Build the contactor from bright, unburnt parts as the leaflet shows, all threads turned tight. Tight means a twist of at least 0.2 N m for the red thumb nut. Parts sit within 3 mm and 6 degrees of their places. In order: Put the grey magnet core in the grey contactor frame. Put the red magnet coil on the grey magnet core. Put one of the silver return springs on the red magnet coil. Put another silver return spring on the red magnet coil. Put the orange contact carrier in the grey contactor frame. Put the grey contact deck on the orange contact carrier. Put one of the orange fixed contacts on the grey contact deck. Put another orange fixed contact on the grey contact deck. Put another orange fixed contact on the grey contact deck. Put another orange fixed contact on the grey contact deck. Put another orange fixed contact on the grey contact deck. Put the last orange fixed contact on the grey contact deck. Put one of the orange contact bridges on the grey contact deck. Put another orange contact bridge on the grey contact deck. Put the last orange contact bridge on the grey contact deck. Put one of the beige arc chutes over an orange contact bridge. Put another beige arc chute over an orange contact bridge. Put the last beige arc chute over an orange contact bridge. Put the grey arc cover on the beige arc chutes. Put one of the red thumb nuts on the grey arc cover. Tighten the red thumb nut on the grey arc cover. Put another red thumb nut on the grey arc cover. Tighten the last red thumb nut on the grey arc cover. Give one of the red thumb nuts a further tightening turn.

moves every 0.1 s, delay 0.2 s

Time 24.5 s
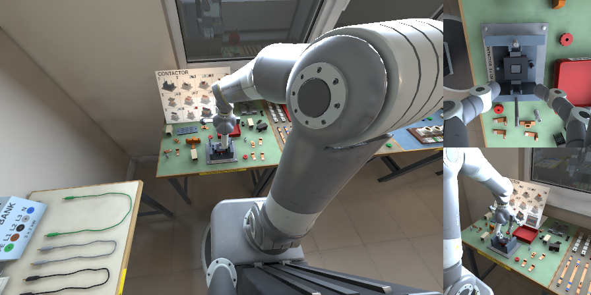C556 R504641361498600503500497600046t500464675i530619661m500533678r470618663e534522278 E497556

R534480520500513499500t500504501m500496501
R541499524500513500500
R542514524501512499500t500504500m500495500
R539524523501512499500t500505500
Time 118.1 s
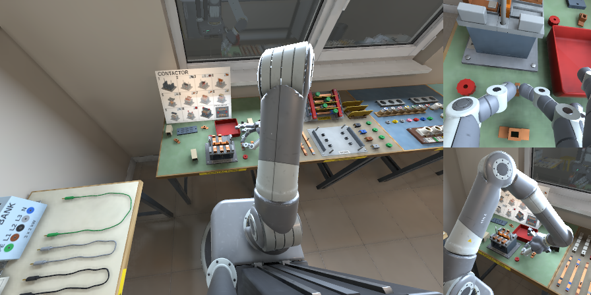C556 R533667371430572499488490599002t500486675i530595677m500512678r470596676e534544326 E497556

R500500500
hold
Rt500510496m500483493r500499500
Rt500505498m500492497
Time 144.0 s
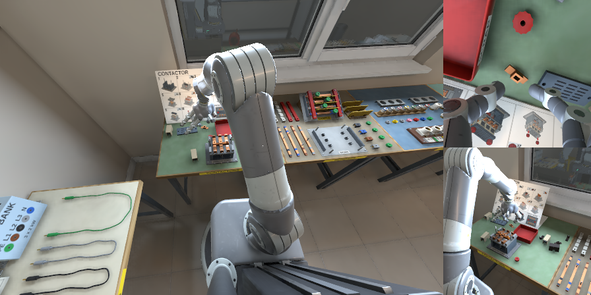C556 R474664405489598518412499452035t500470676i530624657m500528678r470624657e509541316 E497556

R500512500m500495500
R501507500t500505500m500495500
Rt500505500m500495500
Rt500502499m500497499
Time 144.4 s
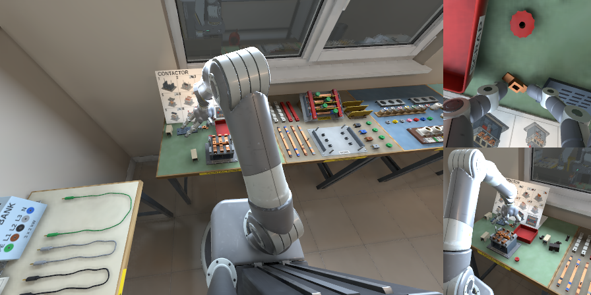C556 R474670405489598517412498453025t500475676i530624657m500523678r470624657e508543318 E497556

Rt500504498i500496504m500493497r500496504
Rt500509497i500493506m500487495r500493506
Ri500493506r500493506
R500499500t500505499i500492506m500494499r500492506
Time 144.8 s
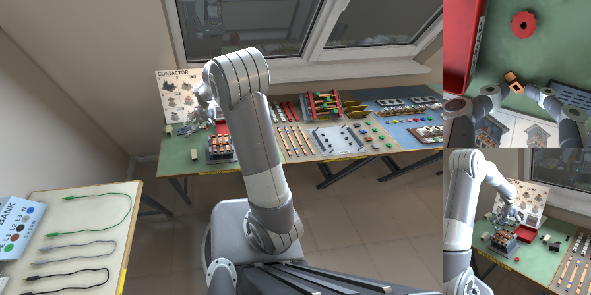C556 R474670405489598517412498453018t500478675i530623658m500519677r470623658e508543318 E497556

R500494500t500501500i500492506m500500501r500492506
R500488500i500492506m500501501r500492506
R502477497500504500500t500497502i500510492m500505503r500510492
R505467494500509500500m500504502
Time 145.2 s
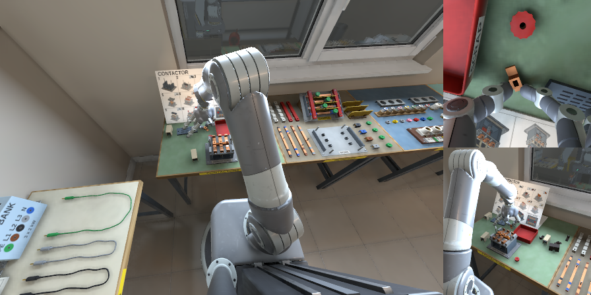C556 R474668405489598517412498453008t500482674i530613666m500514676r470613666e509542317 E497556

R506467491500512500500i500510492e500485475
R505482493i500504496
R501497498500502500500i500502498m500501500
hold
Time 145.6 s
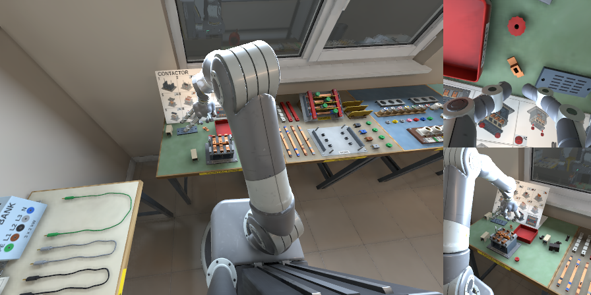C556 R476655402491598519406498465015t500479676i530623658m500518678r470624658e510537309 E497556

R500500500i500504496
hold
R500502501498504499500t500495500m500505500
R500504502494510498500t500499500m500501500
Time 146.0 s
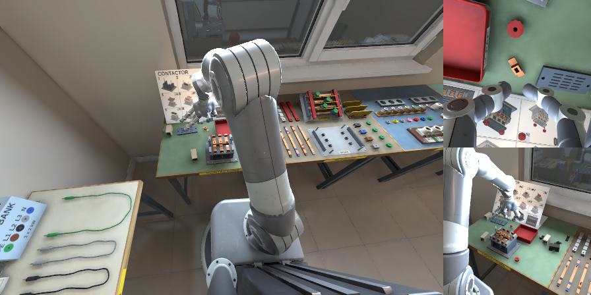C556 R476655402491598519406498465016t500479676i530622659m500518678r470624657e510537309 E497556

R499505502490516497500t500492500i500503497m500508500
R499505502487521497500t500493500m500507500
R499508501489518498500
R499511501493510499500i500505496
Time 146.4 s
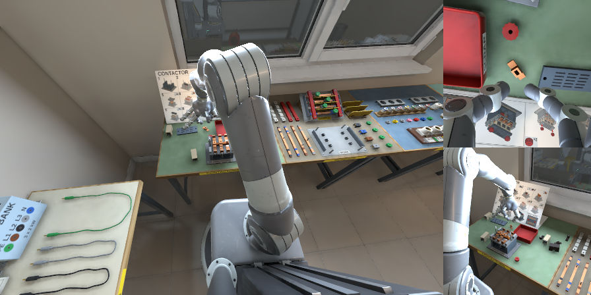C556 R476657403497600509401498484025t500475676i530622660m500523678r470624657e504543315 E497556

R501508500497504500500
R501504500i500503497
hold
R500500500500500500500
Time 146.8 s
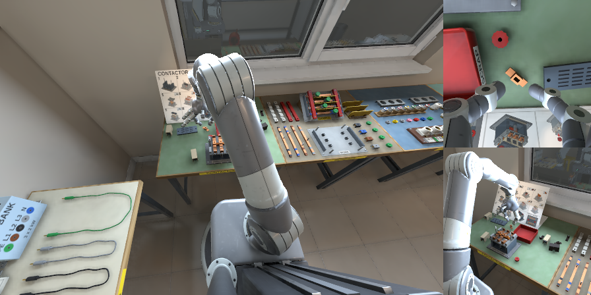C556 R476661403498600500400498498034t500470676i530625657m500528678r470624657e502546318 E497556

hold
R499502500
R499507500
R499512500
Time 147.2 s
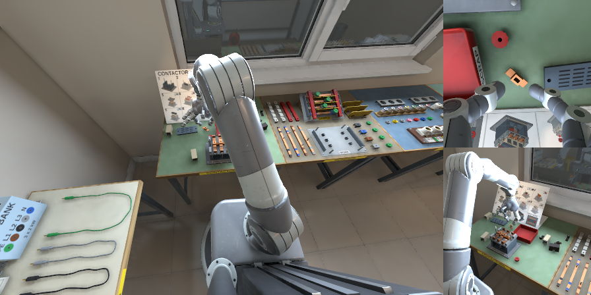C556 R476661403498600500400498498034t500470676i530625657m500528678r470624657e502546319 E497556

R500515500t500502500m500499500
R500515500t500506500m500495500
R500513500
R500509500t500506500m500495500
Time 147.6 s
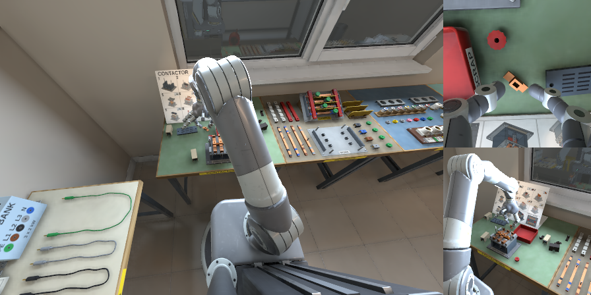C556 R476667403499600500400499498032t500472676i530625657m500527678r470624657e501549321 E497556

Rt500505500m500495500
Rt500502499i500499501m500498499
Rt500505498i500497503m500493498r500498501
Rt500507497i500493506m500489496r500494505
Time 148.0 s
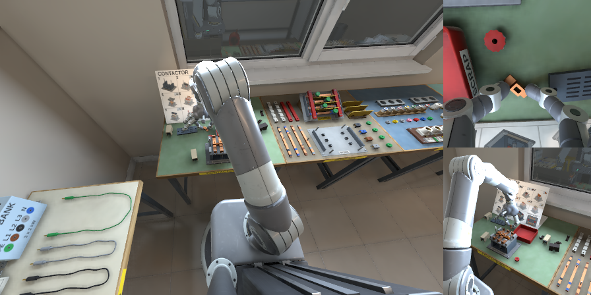C556 R476670403499600500400499498021t500477676i530625657m500522678r470624657e501550321 E497556

Rt500508497i500493506m500488496r500493506
Ri500492506r500492506
R500496500t500507498i500492506r500492506
R500491500i500492506r500492506
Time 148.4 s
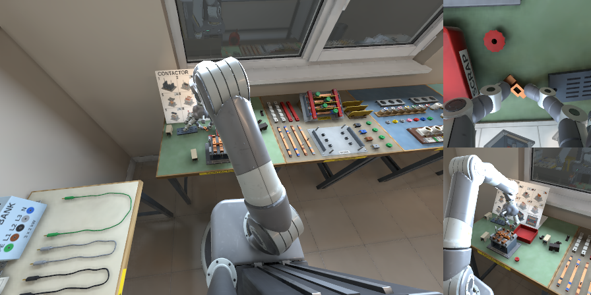C556 R476670403498600500400498498019t500478675i530618663m500520678r470618663e501550321 E497556

R502481498500502500500i500492505r500492505
R505470493500505500500i500492505r500492505
R511464486500509500500i500492505r500492505e507480477
R517463478500513500500i500492505r500492505
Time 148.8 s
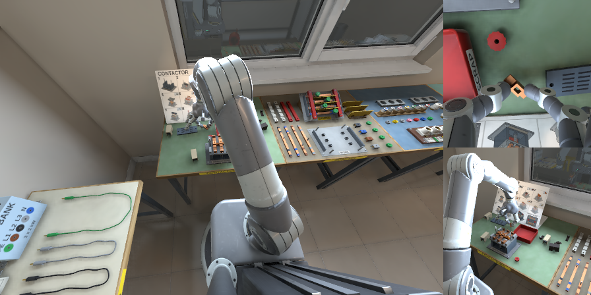C556 R477662401498600500400498502019t500478675i530608670m500520678r470607670e503545317 E497556

R521466472499515500500i500493504r500492504
R524468469499515500500
R525471467499515500500
R525473466499515499500i500498501r500496501
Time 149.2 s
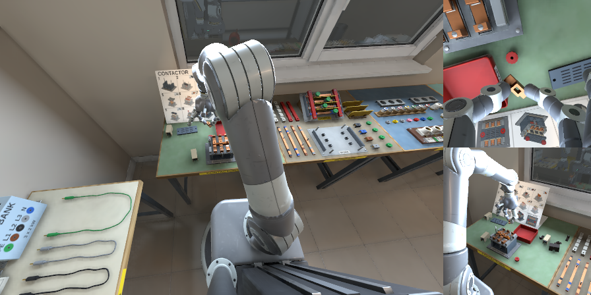C556 R485646390498600501403497523019t500478675i530600675m500520678r470598675e509534303 E497556

R525473466499515499500
R526473466499515499500
R527478465499515499500
R528486464499515499500
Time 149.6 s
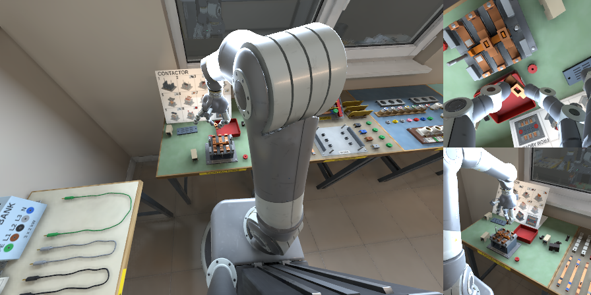C556 R497634375498600502411497545019t500478675i530598675m500520678r470594676e522525286 E497556

R524503469499514499500
R517524478499512500500
R508533489499509500500
R503528496
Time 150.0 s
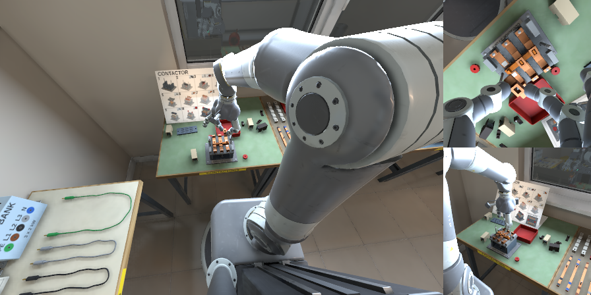C556 R506635362498600502422497563019t500478675i530598675m500520678r470594676e532522276 E497556

R501516499
hold
R500500500
hold
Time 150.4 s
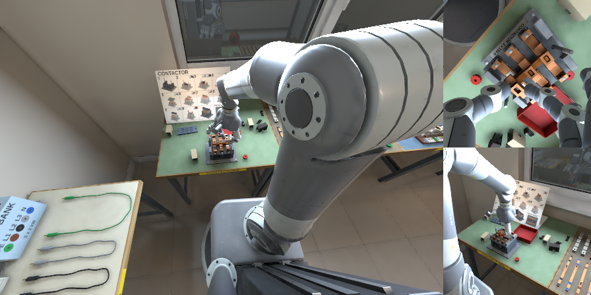C556 R507643360498600501424498565019t500478675i530598675m500520678r470594676e529522278 E497556

R500500500
hold
R501501501500499500500
R501501501501498500500
R501500501501498501500
R501501500
R501503500
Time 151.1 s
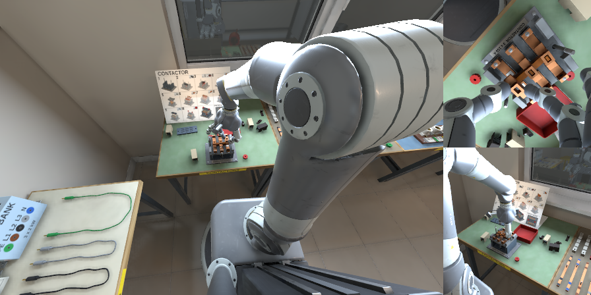C556 R508644361498600502423497564019t500478675i530598675m500520678r470594676e530522278 E497556

R500504500
R500504499
R500504499
R500504500
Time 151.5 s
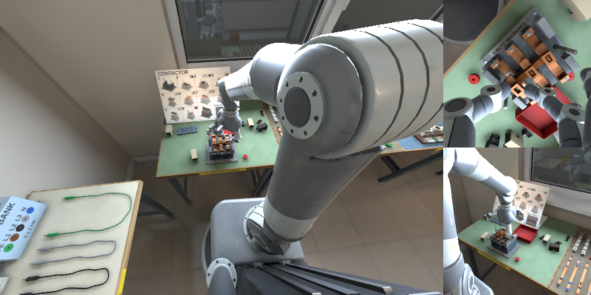C556 R508645361498600502423497563019t500478675i530598675m500520678r470594676e529523279 E497556

R500504500
R500504500
R500503500
hold
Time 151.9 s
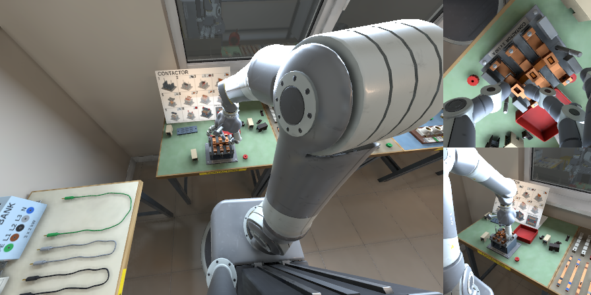C556 R508647361498600502423497563018t500478675i530598675m500520678r470594676e528523280 E497556

hold
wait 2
Rt500505498i500499500m500492497
R500500500t500502499m500497499
Rt500499500i500501500m500501500
